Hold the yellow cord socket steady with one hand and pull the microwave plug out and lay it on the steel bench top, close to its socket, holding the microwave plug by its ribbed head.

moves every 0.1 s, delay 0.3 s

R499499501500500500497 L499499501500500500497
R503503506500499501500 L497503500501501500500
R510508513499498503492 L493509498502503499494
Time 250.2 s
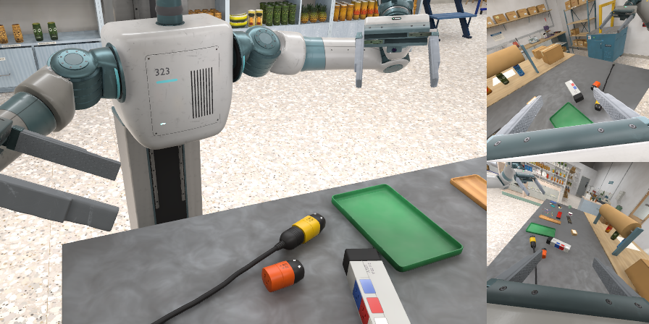C531 R465573349589544514525481405128e367607380 L575575447482546413404512526128e613594569

R521517524499496506500 L488519495505505498500
R530525533498494509494 L483529492507508497494
R537531541498493511500 L480535490509509497500
R539535544498492512494 L478539489510510497494
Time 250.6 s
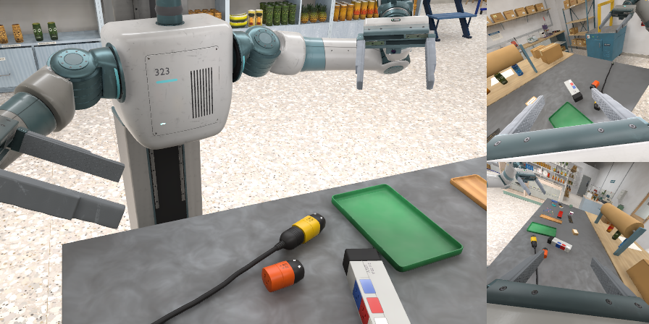C531 R466575351588545515526481405119e367608380 L574577446481547414405512528119e613595568

R540536546498492512500 L477539489510511496500
R540536546498492511494 L477539490511511496494
R540536546498492511500 L477538490511511496500
R539537545498492512494 L477538489510510496494
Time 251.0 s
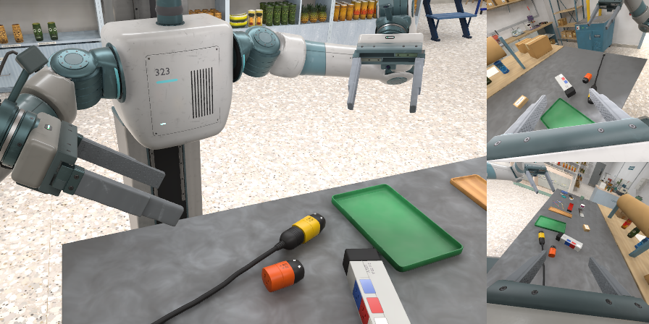C531 R480587365579558521537483409107e375610378 L567590442473558423409512540107e615601556

R539537545498492512500 L477538489510511496500
R538538544498492512494 L477538489510511496494
R538538544498492512500 L478538490510511496500
R538539543497492512494 L478539490511510496494
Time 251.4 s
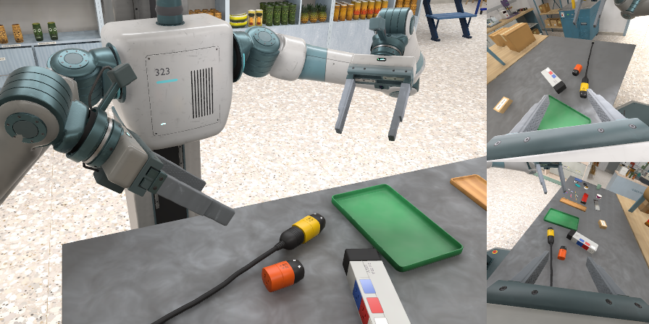C531 R494599380568568526547487413095e387611375 L560603439467567434415510552095e616607543

R537539543497492512500 L478539490511510497500
R536541542498492512495 L478538490510510497494
R535543541498492512500 L479538489510510496500
R534545539498492511500 L480538489510511496500
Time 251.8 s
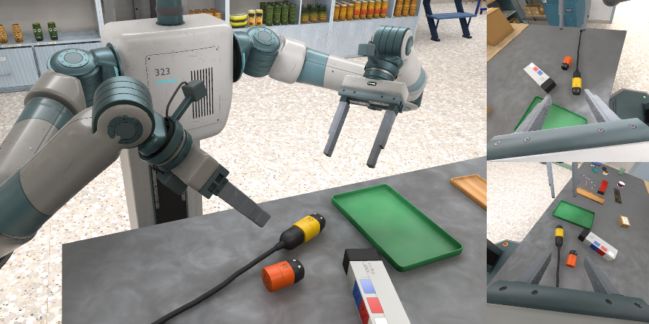C531 R506612394556577530556492418083e403613374 L553616435463576447423507563083e615612531

R528540533498493510500 L482533491509509496500
R520532523498495507500 L486525493507507497500
R511520514499497505500 L491515496504504498500
R504510507499498502497 L495506498502502499497
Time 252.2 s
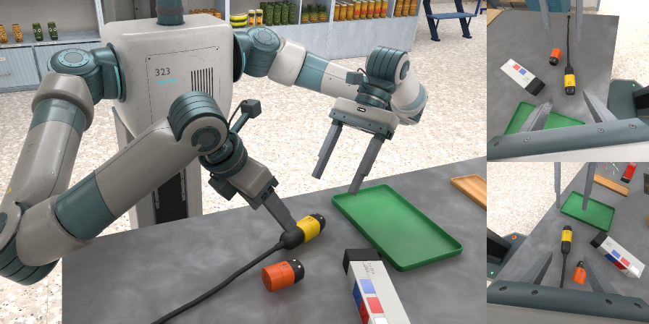C531 R518627406542585533564498423078e419616375 L547628431460583461431502573077e612617519

L497502500501501500497
R499501501 L498500501500500500500
hold
hold
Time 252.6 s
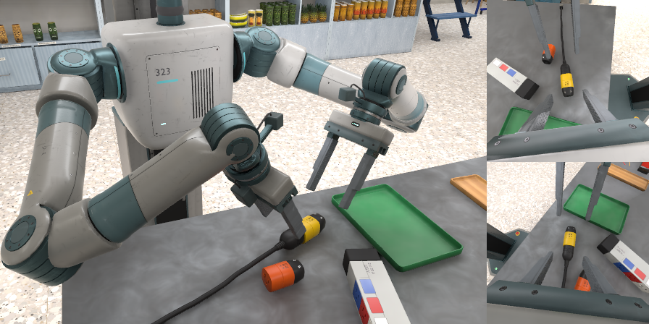C531 R521632409537587533566500425075e424617376 L545632430460585465434500575074e610618515

hold
hold
hold
hold
R498498501 L499498501
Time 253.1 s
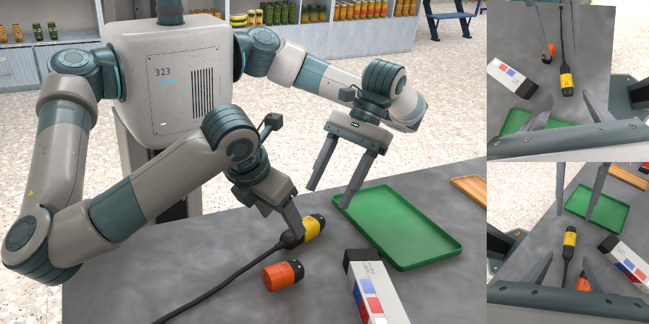C531 R521632410537587533566500425075e424617376 L544632430460585465434500575074e610618515

L498498501
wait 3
R501507502500501500497 L494506495500500500497
R504517504e502514505 L489514489
R509530509e506523509 L482527484500501500494
R514537513500500500491 L479536481500501499492
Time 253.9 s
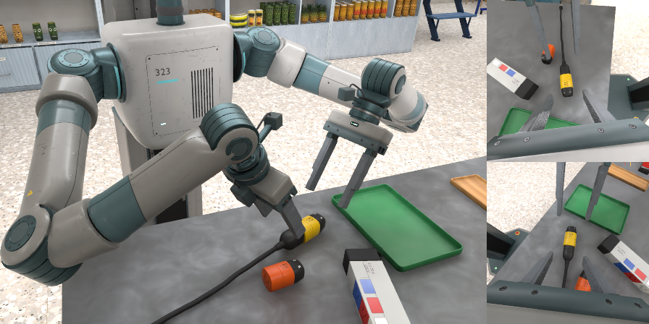C531 R521632410537587533566500425075e424617376 L544632430460585465434500575074e610618515

R513533513 L481534485
R510525510 L486526489
R505514507 L492514494
hold
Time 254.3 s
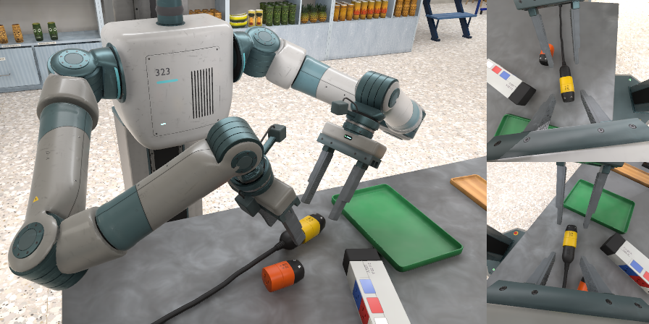C531 R523640412537587533566500425063e425623378 L540639426460585465434500575063e608623511

hold
R499499500500501500488 L499500501500500500460
R499499500 L499499501500500500460
L499499501500500500460
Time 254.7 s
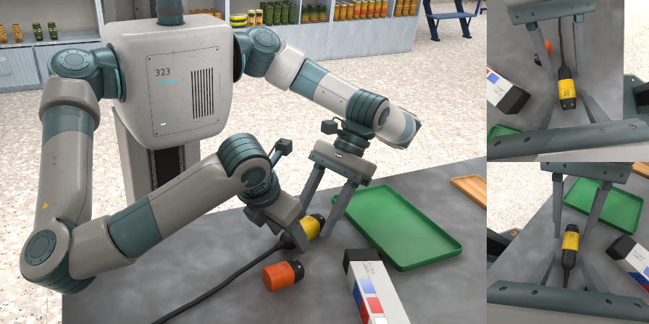C531 R526647414537587533566500425063e427627380 L537646423460585466435500576063e605627509

L499499501500500500490
R499499501500500500460 L499499501500500500490
R499499501500500500460 L499499501500500500490
R499499501500500500490
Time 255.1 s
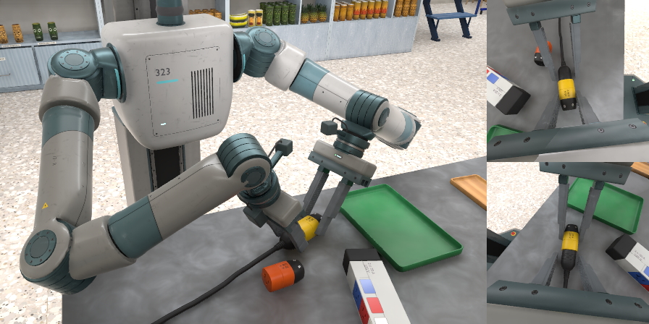C531 R526647414537587533565500424051e427627380 L536647423460585465435500576039e605627509

R499499501500500499490
R499499501500499499490
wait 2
R499499501500500500500
hold
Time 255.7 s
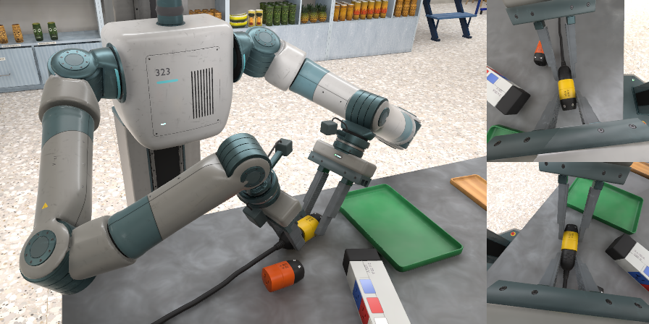C531 R526647414538587533565500424034e426627380 L536647423460585466435500576039e605627509

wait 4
R495499497 L500499501
R491499493 L501499502
R485499488 L503499503
R480499483 L505499505
R476499480
R474500478 L510499508
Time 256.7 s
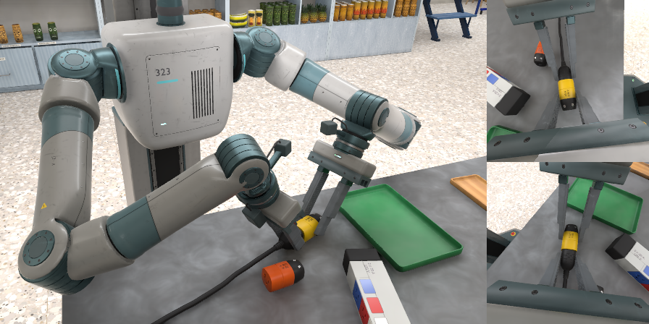C531 R526647414539586533566500425034e425627380 L536646423459584465435500576039e605628509

R477501479 L511499509
R487501490
R495501496
hold
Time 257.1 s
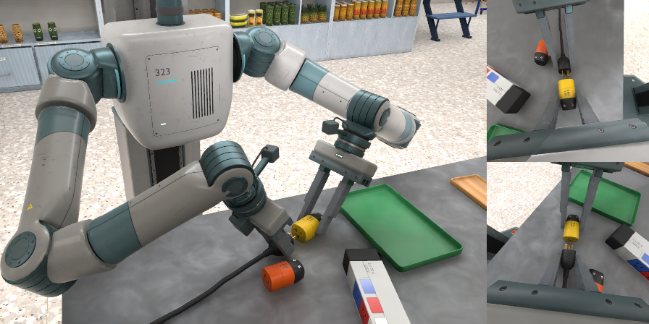C531 R519647408538586533565500424034e418627379 L538646424460585465434500576039e606627511

hold
R498500500500500500513 L499500500500500500521
hold
hold
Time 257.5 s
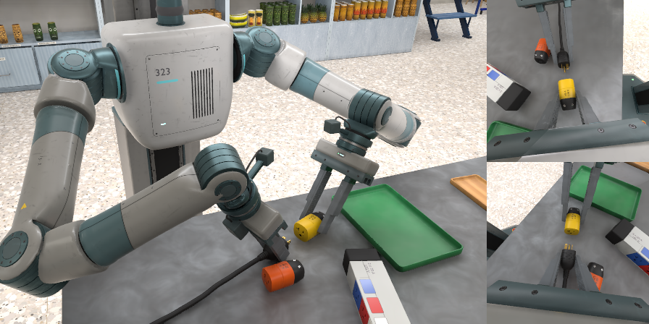C531 R518647407538587533565500424034e417627379 L538646424460585465434500576039e606627511

hold
R499498500 L499498501500500500503
R497492498 L502492503
R493484495 L506484507500500500511
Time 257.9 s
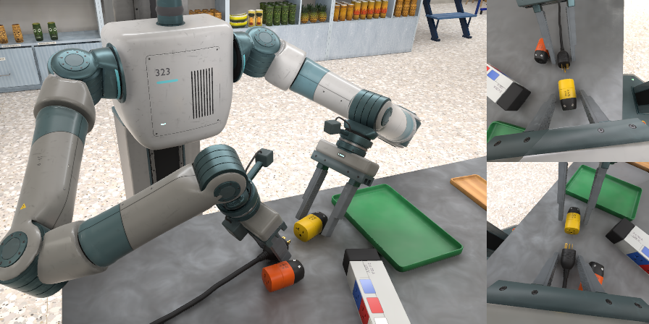C531 R518647407538587533565500424047e416627379 L538647424460585465434500576060e606627511

R486468489 L513469513
R479454484 L519455519500500500511
R475444480 L524445523
R474441479500500500523 L526442524500500500505
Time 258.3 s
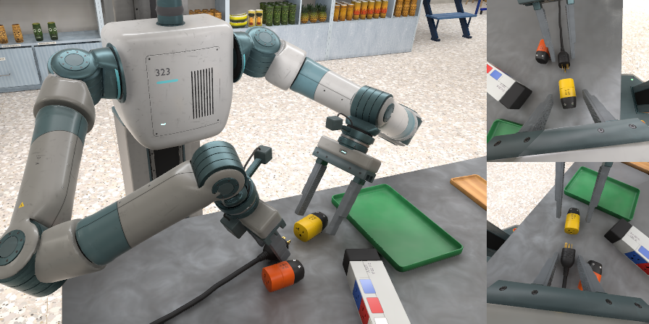C531 R516643405538587533565500424047e415624378 L540643426460585465434500576074e607625512

R477449482 L522449521
R482459486e491471492 L518460517
R488475491e493480495 L510475511
hold
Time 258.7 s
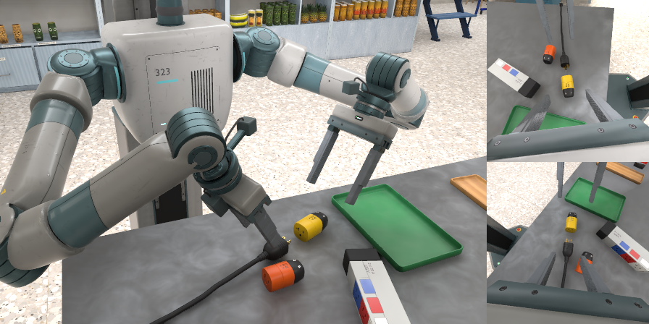C531 R509627399538586533565500424070e412616374 L547627432460585465434500575090e611616516

R497495499
hold
hold
hold
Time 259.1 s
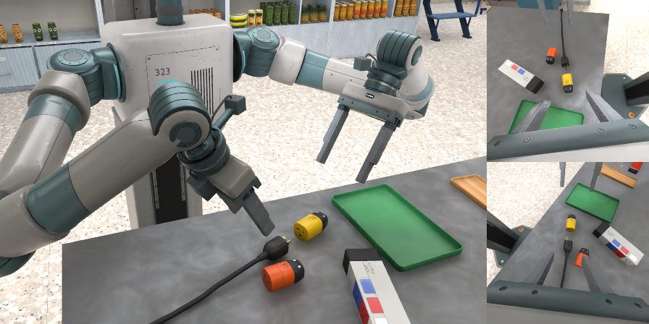C531 R505619396538587533565500424070e409608372 L551619435460585465434500575090e614610519

hold
hold
hold
hold
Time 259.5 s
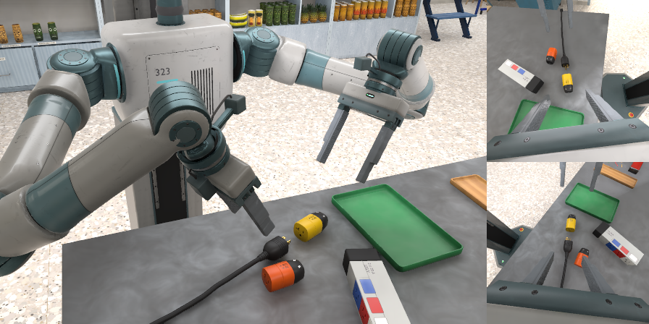C531 R505619396538587533565500424070e409608372 L551619435460585465434500575090e614610519

hold
hold
hold
hold
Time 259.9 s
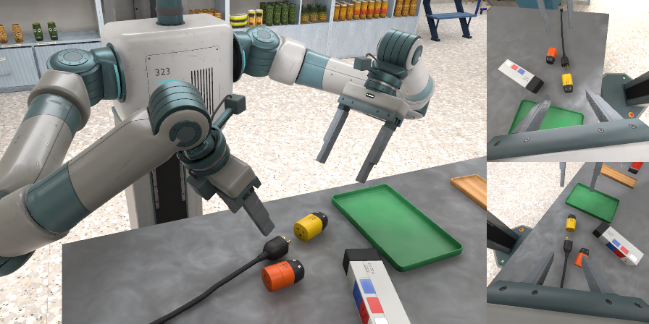C531 R505619396538587533565500424070e409608372 L551619435460585465434500575090e614610519

done
